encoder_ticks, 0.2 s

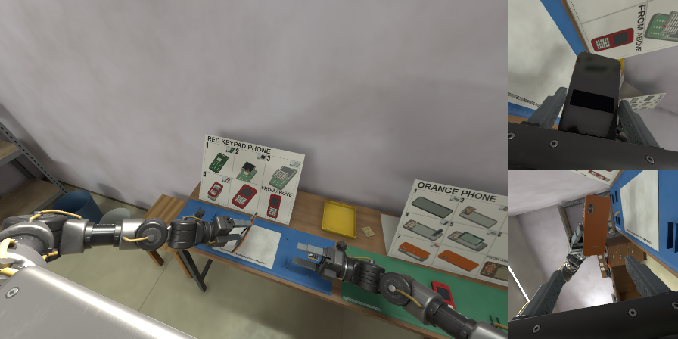R joints 36 31 -79 78 -13 43 -57, 441 -15 124, 0 100 0, 0 0 -100, 88. L joints 26 55 -71 112 -2 -16 -48, 464 184 116, 57 -64 -51, 26 -45 85, 74. Torso joints 838. Camera 128 26 775, 68 23 -70, 32 -95 0
2457,2397,1147,2935,1902,2532,1397,88,2340,2671,1235,3323,2030,1871,1501,74,838

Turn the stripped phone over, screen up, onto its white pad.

2457,2398,1147,2937,1902,2531,1397,88,2427,2676,1199,3305,1917,1901,1511,64,837
